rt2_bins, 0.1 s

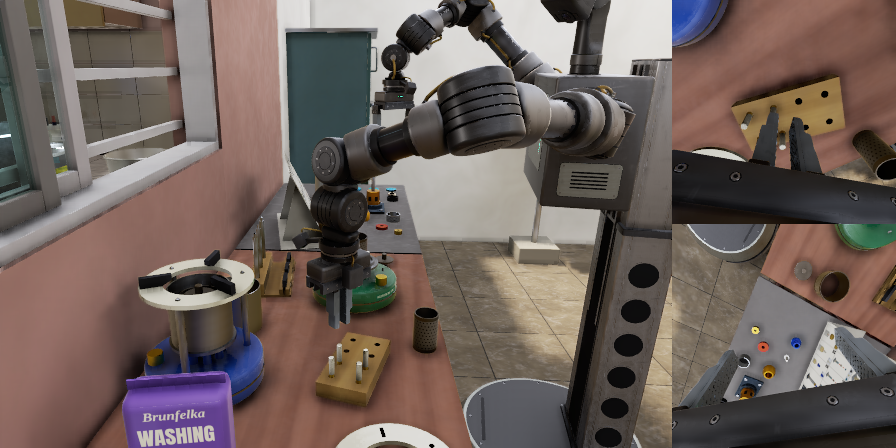R 500 -132 353, 0 0 -100, 62 78 0, 110. L 492 506 109, 0 -1 -100, -56 -83 1, 14. Base. Camera 299 1251 542, 24 -92 -31, -97 -26 0

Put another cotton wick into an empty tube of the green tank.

0 128 128 128 128 128 128 0 128 131 125 128 128 128 221 128 128 128
